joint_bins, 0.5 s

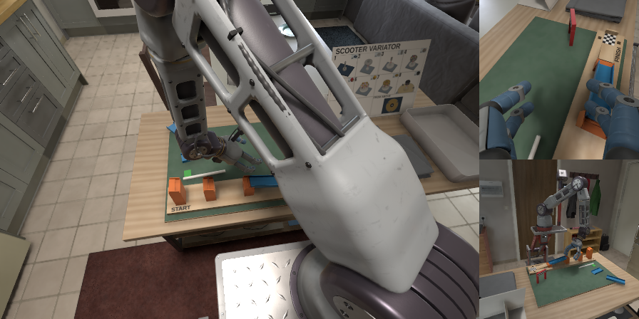R joints -35 51 123 107 -45 81, 599 91 141, 28 -62 -73, -91 -41 0, 80, tips 18 -48 147, 18 48 147, -18 48 146, -18 -48 147. Torso joints 575. Base. Head -8 55. Camera 170 180 736, 57 -8 -82, -14 -99 0

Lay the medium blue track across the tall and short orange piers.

120 131 128 61 128 132 162 128 128 128 128 128 128 128 128 128 128 128 128 128 128 128 128 128 128
